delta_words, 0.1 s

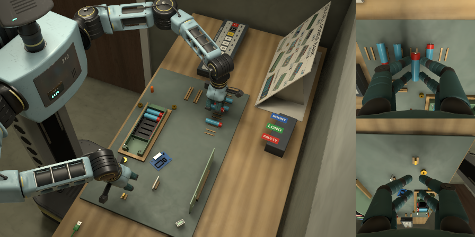R -176 1095 574, 11 95 29, -93 -1 36, 12, tips 19 -14 131, 19 14 131, -19 14 131, -19 -14 131. L 140 1122 898, 1 100 2, -39 2 -92, 12, tips 19 13 130, 19 -14 130, -19 -14 130, -19 14 130. Base. Camera 1199, 0 80 60, 100 0 0

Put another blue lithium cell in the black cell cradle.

R right 0 close 1t500500500i500500500m500500500r500500500 L left 46 up 8 near 8 tipaway 3 tipright 1 close 12t500486494i500522489m500520490r500479490 B500500500
